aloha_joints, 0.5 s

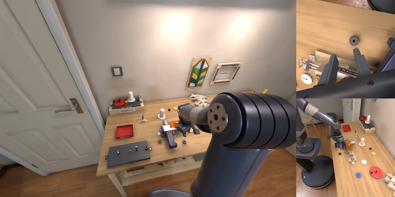R joints -4 23 102 -19 52 -31, 452 -31 925, 9 -25 -96, -72 65 -24, 32. Torso joints 460. Base. Camera 27 166 1501, 80 12 -59, 14 -99 0
[-0.067, 0.409, 1.784, -0.334, 0.903, -0.548, 0.29, 0.460, 0.000, 0.000, 0.000]

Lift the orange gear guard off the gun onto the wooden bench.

[-0.333, 0.491, 1.674, -0.723, 1.111, -0.722, 0.29, 0.460, 0.000, 0.000, 0.000]
